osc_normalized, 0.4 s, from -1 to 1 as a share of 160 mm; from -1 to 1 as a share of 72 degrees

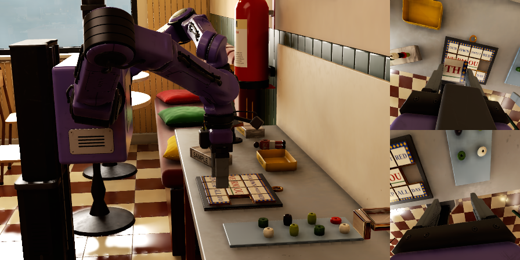R 351 -263 881, 0 1 -100, 3 -100 -1, 72. L 412 26 960, 25 8 -97, 6 -100 -6, 54. Base. Camera 230 -1532 1296, 5 97 -23, 100 -6 -2

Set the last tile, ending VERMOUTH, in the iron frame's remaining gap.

[-0.090, -0.248, 0.009, -0.002, -0.003, 0.000, -0.54, 0.029, -0.587, -0.180, 0.008, -0.001, -0.008, -0.05, 0.000, 0.000, 0.000]
